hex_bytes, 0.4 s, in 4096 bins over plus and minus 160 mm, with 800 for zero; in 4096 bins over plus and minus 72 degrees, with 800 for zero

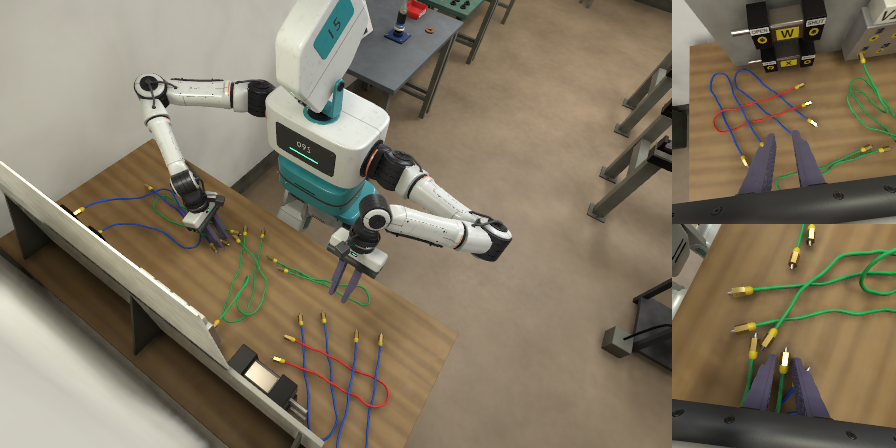R -282 1074 657, 26 96 -10, -35 -1 -94, 26. L 88 854 383, -20 93 -30, -83 0 56, 26. Base. Camera 1095, 8 82 57, 100 -9 0

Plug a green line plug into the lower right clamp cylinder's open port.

7EE7FE837800800800FFF800800800800800800CCD800800800
